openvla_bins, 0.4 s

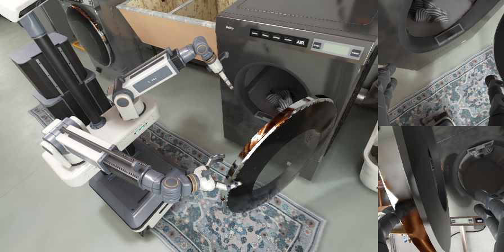R 151 168 862, 86 -17 48, -45 -69 56, 100, tips 0 -60 146, 12 58 147, -12 58 147. L 192 -244 1185, 57 48 66, 25 67 -70, 126, tips 0 75 146, 12 -74 147, -12 -74 147. Camera 1504, -16 -67 -73

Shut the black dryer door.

90 84 176 135 108 115 223 128 124 128 128 131 128 128 132 128 81 79 120 102 134 133 255 128 128 128 128 128 128 128 128 128
